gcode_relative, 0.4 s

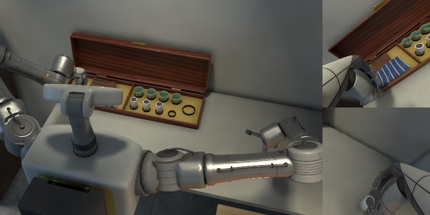R 541 -565 97, 0 1 -100, 94 -33 0, 45, tips 13 20 134, 25 81 135, 7 81 135, -11 43 71. L 610 284 163, -9 0 -100, -100 -1 9, 9, tips 17 -38 135, 24 -63 135, 6 -63 136, -11 -64 132. Base. Camera -555 -356 1382, 68 16 -72, 24 -97 2

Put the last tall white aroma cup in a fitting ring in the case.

T1 G91 G1 X-1.4 Y-5.7 Z-1.5 A0.1 B0.0 C-0.2 S45.8
T2 G91 G1 X0.0 Y0.0 Z0.0 A0.0 B0.0 C0.0 S8.8
